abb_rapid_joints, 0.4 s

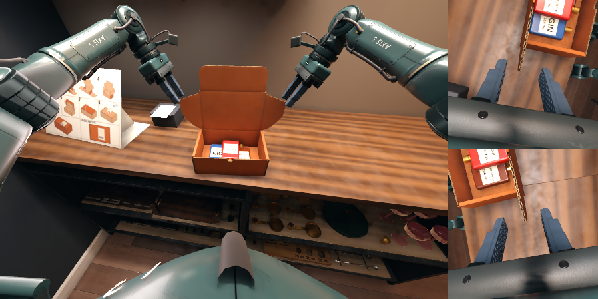R joints 100 28 -82 49 -68 94 -64, 609 -181 1112, 2 43 -90, 100 -2 1, 45. L joints 99 28 -80 47 -69 96 -66, 607 187 1115, 0 -44 -90, -100 1 -1, 43. Torso joints 393. Base. Head 3 42. Camera 113 4 1328, 74 4 -67, 5 -100 0
T_ROB_R: MoveAbsJ [100.3,27.7,-82.4,48.6,-68.3,94.2,-63.9], vmax, fine, tool0;
T_ROB_R: g_MoveTo 44.6;
T_ROB_L: MoveAbsJ [99.3,27.9,-79.6,47.3,-69.1,96.3,-66.1], vmax, fine, tool0;
T_ROB_L: g_MoveTo 43.5;
Set_torso [393.0];
Set_base [0.0,0.0,0.0];
Set_head [2.9,42.0];

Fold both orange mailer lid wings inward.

T_ROB_R: MoveAbsJ [97.2,28.3,-82.8,52.8,-69.2,90.1,-62.1], vmax, fine, tool0;
T_ROB_R: g_MoveTo 3.0;
T_ROB_L: MoveAbsJ [96.0,28.7,-79.7,51.7,-69.7,91.9,-64.1], vmax, fine, tool0;
T_ROB_L: g_MoveTo 0.0;
Set_base [0.0,0.1,0.0];
Set_head [2.9,41.8];
